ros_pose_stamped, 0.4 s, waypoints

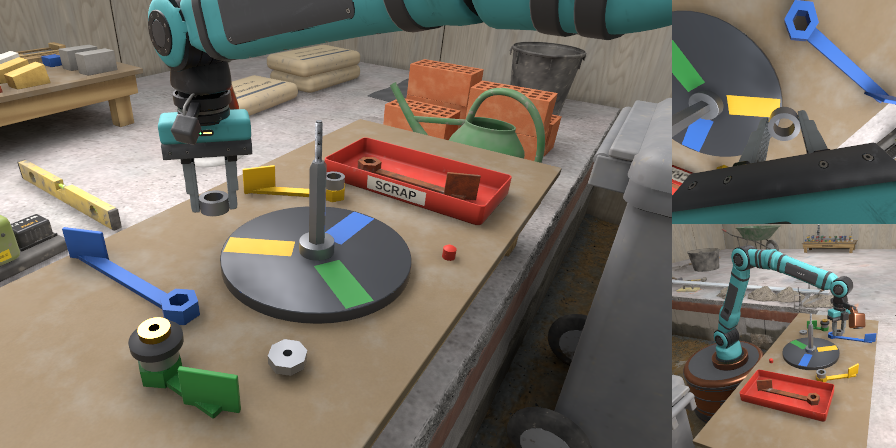R 857 -57 297, -1 -1 -100, 59 81 -1, 39. Base. Camera 346 300 618, 55 -67 -50, -76 -65 3
pose: {position: {x: 0.8569, y: -0.0574, z: 0.2970}, orientation: {x: -0.311, y: -0.950, z: 0.004, w: 0.001}}
gripper: {position: 0.0392}
base: {forward: 0.0000, left: 0.0000, turn_left: 0.000}

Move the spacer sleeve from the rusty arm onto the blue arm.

pose: {position: {x: 0.7994, y: 0.0451, z: 0.2773}, orientation: {x: 0.017, y: -1.000, z: 0.000, w: 0.000}}
gripper: {position: 0.0294}
base: {forward: 0.0000, left: -0.0001, turn_left: 0.000}
